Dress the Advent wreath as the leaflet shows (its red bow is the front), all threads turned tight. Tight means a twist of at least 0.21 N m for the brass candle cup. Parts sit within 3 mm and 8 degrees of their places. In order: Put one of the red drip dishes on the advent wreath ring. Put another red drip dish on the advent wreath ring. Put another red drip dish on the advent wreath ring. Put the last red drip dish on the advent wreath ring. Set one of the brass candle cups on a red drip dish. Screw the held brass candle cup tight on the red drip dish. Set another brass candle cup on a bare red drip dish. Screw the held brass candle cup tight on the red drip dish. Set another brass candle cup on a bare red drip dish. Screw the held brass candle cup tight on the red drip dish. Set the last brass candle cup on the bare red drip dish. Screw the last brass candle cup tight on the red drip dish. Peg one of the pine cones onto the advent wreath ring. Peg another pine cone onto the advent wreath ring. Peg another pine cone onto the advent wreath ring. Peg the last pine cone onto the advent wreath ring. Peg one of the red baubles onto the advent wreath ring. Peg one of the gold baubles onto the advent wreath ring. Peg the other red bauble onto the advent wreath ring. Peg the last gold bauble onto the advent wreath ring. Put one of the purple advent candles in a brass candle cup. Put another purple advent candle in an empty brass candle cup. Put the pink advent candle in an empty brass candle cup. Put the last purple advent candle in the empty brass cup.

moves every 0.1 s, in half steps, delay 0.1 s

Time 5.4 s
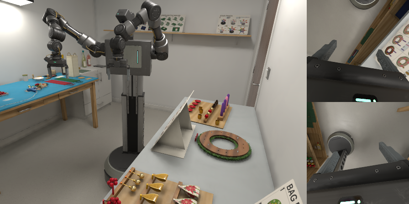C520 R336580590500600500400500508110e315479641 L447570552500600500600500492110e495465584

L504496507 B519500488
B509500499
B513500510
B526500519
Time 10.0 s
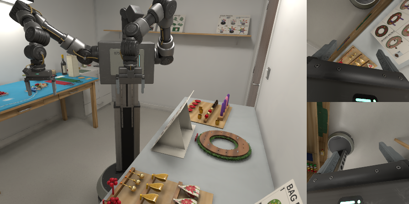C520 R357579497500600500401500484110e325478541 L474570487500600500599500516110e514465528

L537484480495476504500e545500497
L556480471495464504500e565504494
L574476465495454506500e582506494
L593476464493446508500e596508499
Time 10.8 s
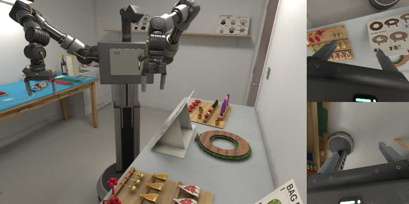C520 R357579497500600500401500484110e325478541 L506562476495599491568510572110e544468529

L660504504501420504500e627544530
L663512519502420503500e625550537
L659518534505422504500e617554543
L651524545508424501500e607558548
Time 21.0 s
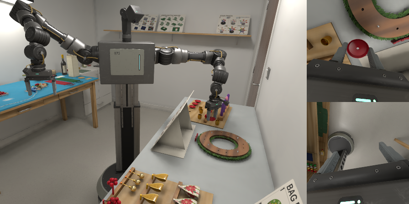C520 R357579498500600500401500484110e325478541 L603633547500600501415500447056e617537602

L483528400499508498500e495534399
L485546436500506500500e492528426
L493552470500506500500e495516459
L499538496e496514485
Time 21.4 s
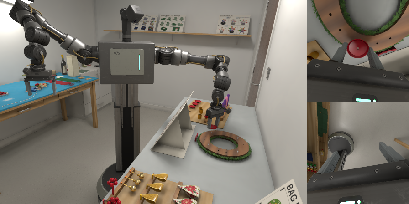C520 R357580497500600500401500484110e325478541 L600639529500600501412500452056e617544582

Le500502500
hold
hold
L497500500500500500500
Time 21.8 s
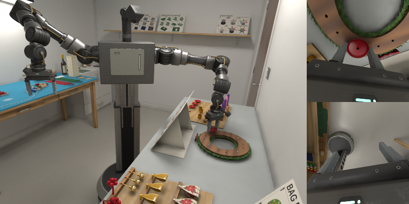C520 R357579498500600500401500484110e325478541 L601642529500600500412500453056e616545580

L498504501
L499512506
L500518507
L501522504
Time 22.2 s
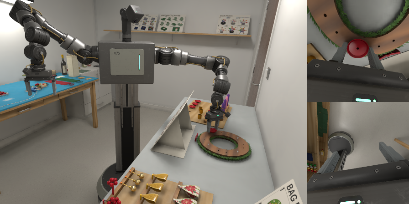C520 R357579497500600500401500484110e325478541 L600644530500600500412500453056e616546580

L500518500
L500514500
L500508500
L500504500
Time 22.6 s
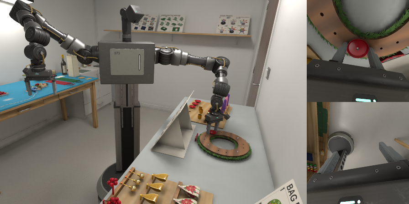C520 R357579497500600500401500484110e325478541 L600648530500600500412500453056e616547580

hold
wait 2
L500502500500500500512
hold
hold
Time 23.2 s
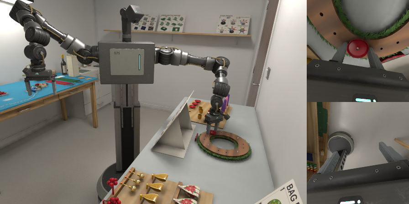C520 R357579498500600500401500484110e325478541 L600648530500600500412500453058e616547580

hold
L501484502500498500500
L502456506500496500500
L509438526500488500500
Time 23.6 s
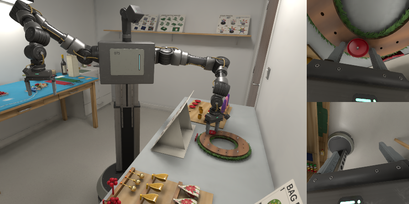C520 R357580497500600500401500484110e325478541 L601646530500600500412500452068e616547580

L517438560500480500500
L523454588500474500500
L524476607500474500500
L520494612500474500503
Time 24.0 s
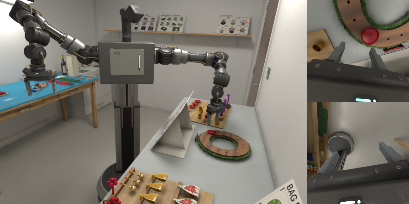C520 R357580497500600500401500484110e325478541 L604635543500600500420500440068e618540593

L514500616501472502500
L506500615501472502500
L498500616500474500500e476460595
L494500616500474500500e470460597
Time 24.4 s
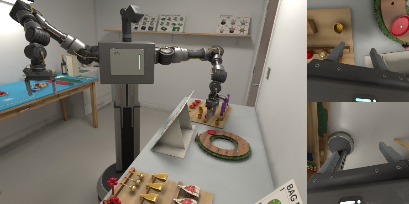C520 R357579497500600500401500484110e325478541 L606635566500600500433500426071e615532614

L491500616500472500500e465460593
L490498614500472500500e458460591
L486500615500474500500e453462587
L483500615500474500500e447464586
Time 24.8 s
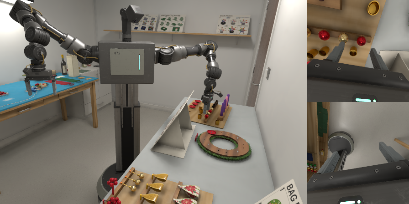C520 R357580498500600500401500484110e325478541 L604635590500600500448500414071e608524632

L480498614500472500500e443466582
L479500613500472500500e438470581
L479500613500474500500e431476581
L477500614500474500500
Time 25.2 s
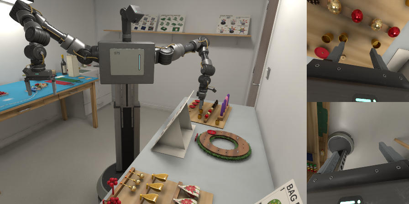C520 R357580498500600500401500484110e325478541 L600635616501600500468500405071e593516653

L476500615500472500500
L476506612498472501500
L476514612500472503500e435488550
L479524593501476502500e463498527
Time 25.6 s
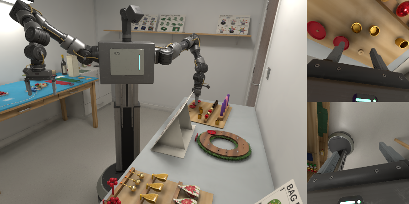C520 R357579498500600500401500484110e325478541 L595636636500600499484499401071e581513664

L486538565502480499500
L494536532502488499500
L498522511500494500500
hold
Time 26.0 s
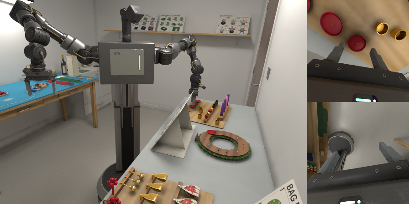C520 R357579498500600500401500484110e325478541 L593642648500600500496500400071e575516669

hold
L500498500
hold
hold
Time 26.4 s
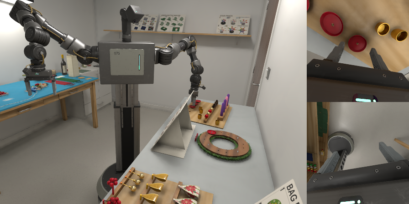C520 R357579498500600500401500484110e325478541 L593642648500600500497500400071e575516669

L500516500
L500530503
L500532503
L498524501
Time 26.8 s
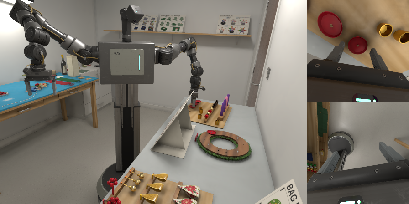C520 R357579498500600500401500484110e325478541 L593646648500600500497500400071e576519670

L498520501
L500516500
L500510500
hold
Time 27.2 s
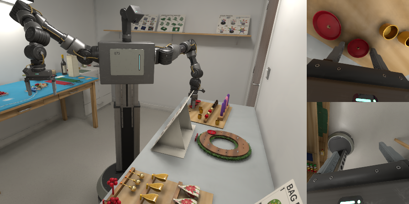C520 R357579498500600500401500484110e325478541 L593650648500600500497500400071e577523670

hold
L500498500500500500460
L500498500500500500460
L500500500500500500460
L500500500500500500460
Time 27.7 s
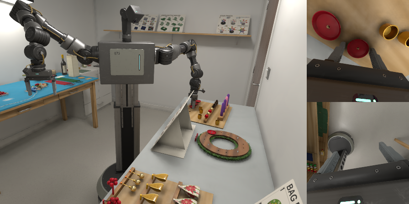C520 R357579498500600500401500484110e325478541 L593650648500600500497500400059e577524670

L500500500500500500490
L500500500500500500490
L500500500500500500490
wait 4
L500470497
L502438489
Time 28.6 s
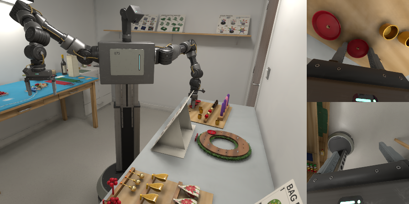C520 R357579498500600500401500484110e325478541 L593650648500600500497500400056e577524670

L505414469
L507410445
L512422419e526438458
L516440401e540458450
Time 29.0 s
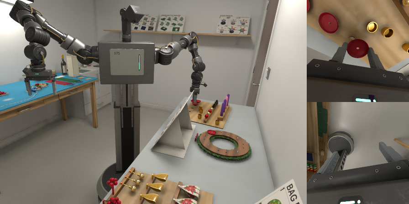C520 R357580498500600500401500484110e325478541 L594633641500600500497500400056e577510666

L519460391e556480441
L520472386e564492435
L520482383e568506430
L519488381e568516424
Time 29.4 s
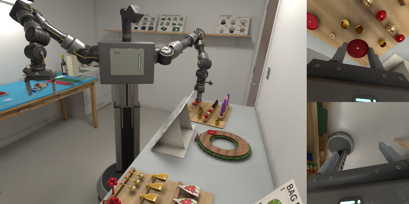C520 R357579498500600500401500484110e325478541 L598625618500600500497500400056e588504655

L519494381e566524421
L519498381e563534421
L519500381e559542422
L520500383e553548421
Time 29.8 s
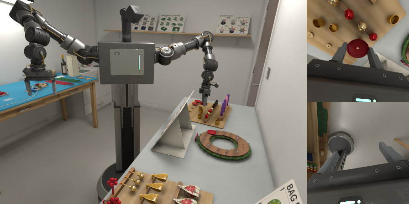C520 R357579498500600500401500484110e325478541 L602624595500600500497500400056e601508639

L521500380e549554422
L521500380
L519500381
L519502384
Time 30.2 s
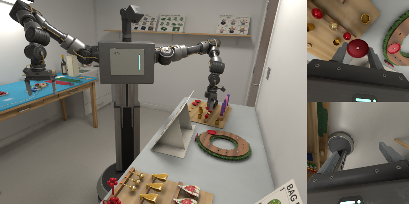C520 R357579498500600500401500484110e325478541 L606623570500600500497500400056e611519623

L520500383
L520500383
L520500383
L517500385
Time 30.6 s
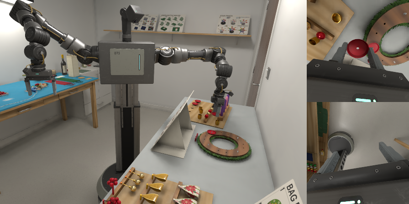C520 R357579498500600500401500484110e325478541 L610624547499600500497500400056e617532605

L515500397e501546407
L515500412e497522418
L515498416e493508420
L517500408e488502407
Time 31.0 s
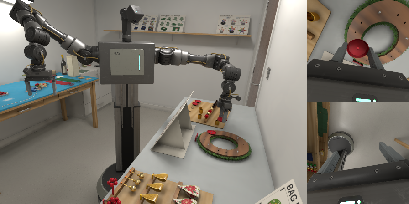C520 R357579497500600500401500484110e325478541 L614624526499600500497500400056e617542586

L519502394e480498393
L519506384e473488383
L519512381e463482376
L520516383e452484371
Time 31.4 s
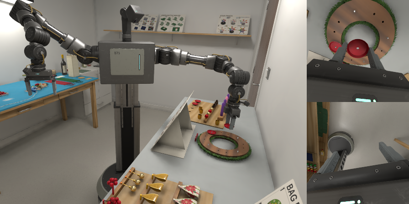C520 R357580498500600500401500484110e325478541 L617625505499600500497500400056e613541565

L518524387e435486369
L519548399499500498500e420512368
L517566415e408538376
L511574444e419558411
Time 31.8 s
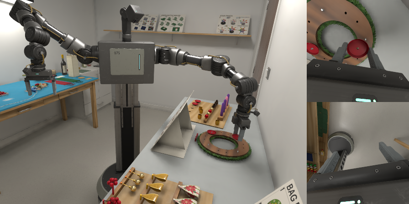C520 R357580498500600500401500484110e325478541 L621631483499600501497500400056e601540538

L505568474
L503546498
hold
hold
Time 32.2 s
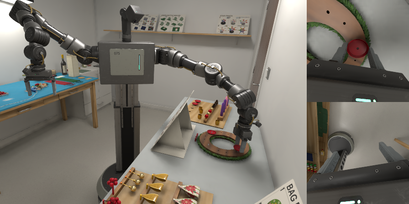C520 R357580497500600500401500484110e325478541 L622642478500600500497500400056e588550525

hold
hold
hold
L500502500
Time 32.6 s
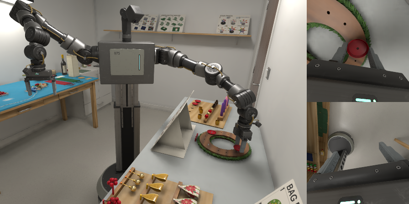C520 R357580497500600500401500484110e325478541 L622642478500600500497500400056e588550526

L498502501
hold
hold
hold
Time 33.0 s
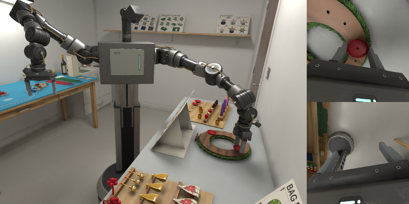C520 R357579498500600500401500484110e325478541 L622643478500600500497500400056e588550526

L501508502
L501516504
L501520504
L500518500
L500516500
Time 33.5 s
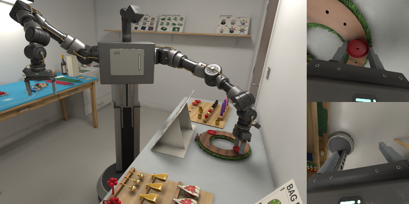C520 R357579498500600500401500484110e325478541 L622645479500600500497500400056e588552525

L500514500
hold
L500502500
hold
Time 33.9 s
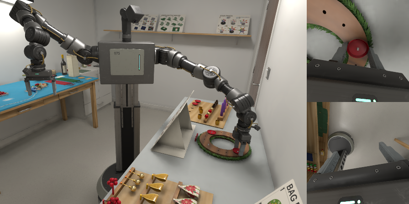C520 R357579498500600500401500484110e325478541 L622647478500600500497500400056e586555525

hold
L500502500500500500511
hold
hold
hold
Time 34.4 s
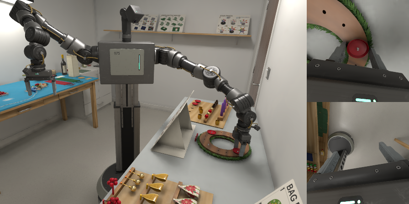C520 R357580498500600500401500484110e325478541 L622648479500600500497500400067e586555525

L499484506
L498458511
L492442533500498500500
L483444565
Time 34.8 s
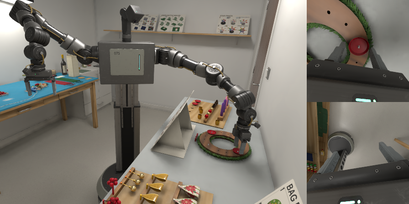C520 R357580497500600500401500484110e325478541 L622643480500600500497500400067e590551527

L479456593500496500500
L477472604
L475486611501496502503
L472496613
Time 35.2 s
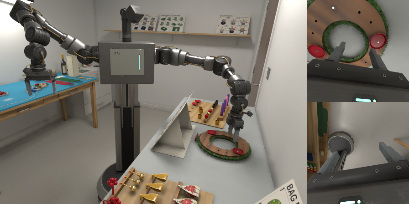C520 R357579498500600500401500484110e325478541 L618635498501600499499499400067e607542550

L472500613501496502500
L473502615501496502500
L474502616501496502500
L476502615501496502500
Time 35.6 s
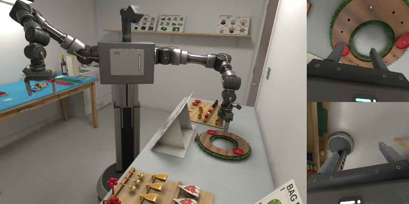C520 R357580497500600500401500484110e325478541 L612634520501600500502500400070e615540573

L477502614
L477502614501496502500
L478500615501496502500
L481500616501496502500
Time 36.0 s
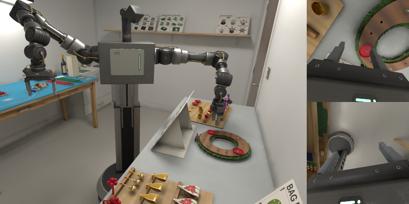C520 R357579497500600500401500484110e325478541 L607635546501600500505500400070e617538599

Re498500501 L484500616e485486608
L486500615501496502500
L486500612
L488500616500496500500
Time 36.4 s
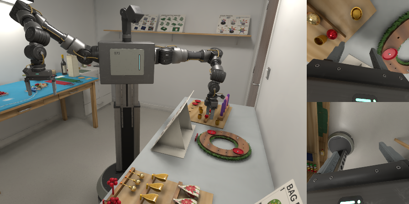C520 R357579498500600500401500484110e325478541 L604635567500600500507500400070e615536616

L490500614e456482609
L492500613500496500500e448482608
L493500612e442482603
L494500616500496500500
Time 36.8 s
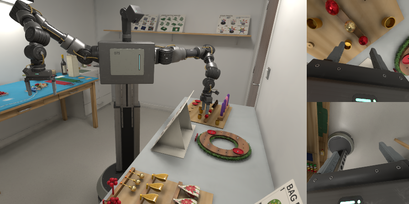C520 R357580498500600500401500484110e325478541 L602635590500600500509500400070e606532638

L497500614500496500500
L498500616500496500500e424478586
L500500614500496500500e419482582
L500500614e419484572
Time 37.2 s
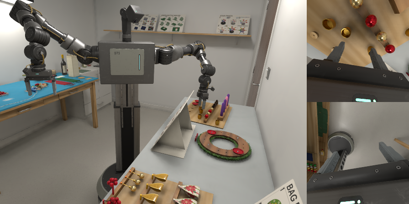C520 R357579498500600500401500484110e325478541 L601635616500600500512500401070e587526661

L503500615500496500500e430470554
L503500615e451448528
L503500615500496500500e472434506
L504500614500496500500e487436492
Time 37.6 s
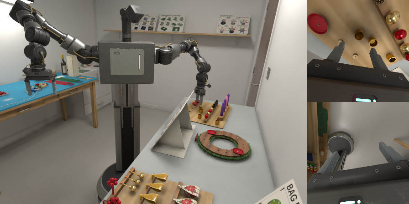C520 R357579498500600500401500484110e325478541 L602635637500600500514500401070e578520669

L504504614500496500500e489456496
L506510615502496499500e478486511
L504524599
L503538568500498500500
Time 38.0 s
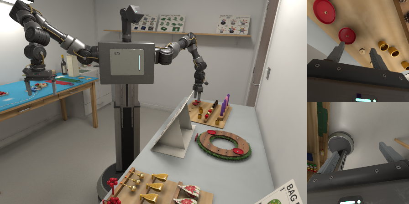C520 R357580497500600500401500484110e325478541 L603636660500600500517500401070e575511668

L500538537500498500500
L502522513
hold
hold
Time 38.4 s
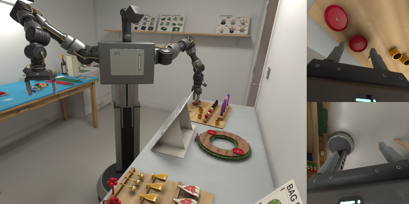C520 R357579498500600500401500484110e325479541 L603642667500600500518500402070e573517671

hold
hold
hold
hold
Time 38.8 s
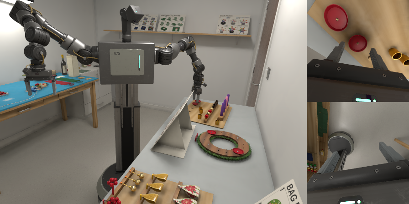C520 R357579498500600500401500484110e325479541 L603642667500600500518500402070e573517671

hold
hold
hold
L498514501
L498528501
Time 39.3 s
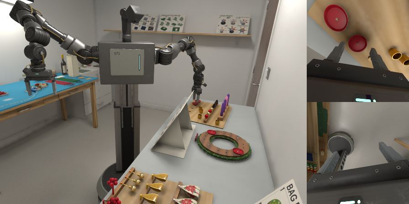C520 R357579498500600500401500484110e325479541 L603642667500600500518500402070e573517671

L500532500
L501526502
L500520500
L500516500
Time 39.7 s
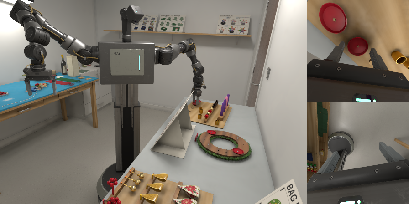C520 R357579498500600500401500484110e325479541 L603648667500600500518500402070e574523672

L500510500
hold
hold
L500500500500500500460
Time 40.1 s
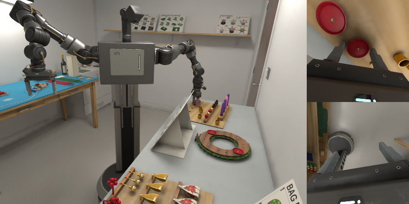C520 R357579498500600500401500484110e325479541 L603650667500600500518500402070e574525672

L500498500500500500460
L500498500500500500460
hold
L500500500500500500460
L500500500500500500490
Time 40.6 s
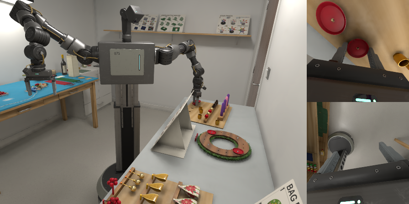C520 R357579498500600500401500484110e325479541 L603650667500600500518500402056e574524672

L500500500500500500490
L500500500500500500490
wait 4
L501470494500502500500
L504440485500504500500
L508426457500510500500
L514432425500514500500
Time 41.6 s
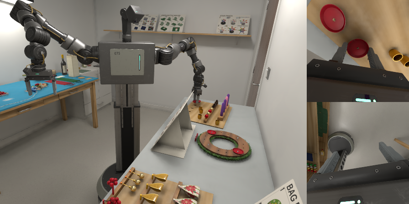C520 R357579498500600500401500484110e325479541 L603642665500600500516500401056e574519671

L522450402500514500500e532460466
L528466390498514501500
L527484385498514501500
L527494385500516500500
